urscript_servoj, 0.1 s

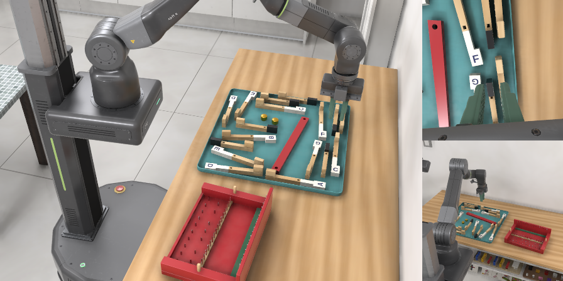R joints -7 62 52 0 66 -77, 730 12 115, 0 -1 -100, 99 -11 0, 20. Torso joints 483. Base. Camera 610 -1197 965, -16 76 -63, 98 20 -1
servoj([-0.1170, 1.0780, 0.9085, -0.0061, 1.1553, -1.3448])
rq_move(208)
set_torso([0.483])
set_base([0.000, 0.000, 0.0000])

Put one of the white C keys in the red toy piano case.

servoj([-0.1331, 1.1243, 0.8100, 0.0030, 1.2093, -1.3759])
